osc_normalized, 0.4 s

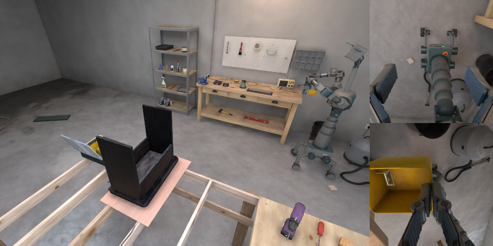R 156 -644 1011, -41 9 -91, -89 18 42, 2. L 442 97 1153, 0 0 -100, 0 -100 0, 96. Base. Camera 968 2716 2076, 34 -78 -52, -92 -40 0

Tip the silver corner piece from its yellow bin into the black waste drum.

[-0.490, -0.129, -0.303, 0.040, 0.284, 0.127, 1.00, 0.000, 0.000, 0.000, 0.000, 0.000, 0.000, -1.00, 0.000, 0.000, 0.000]
